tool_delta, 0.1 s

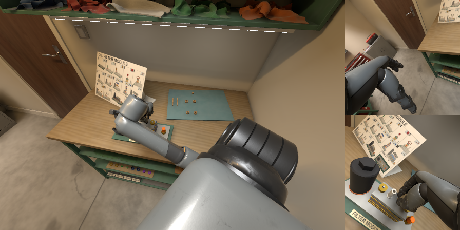R -137 493 421, -2 100 4, 10 -4 99, 4, tips 17 34 123, 24 52 125, 6 58 124, -14 43 57. L -548 370 47, 0 100 0, 74 0 -67, 96, tips 17 13 122, 29 -106 123, 6 -107 125, -18 -107 121. Base. Head -48 48. Camera 624, 0 74 67, 100 0 0

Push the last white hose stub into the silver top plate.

R500500501500500500496t499507498i500499500m500495498r500499501 L500500500 B500500500
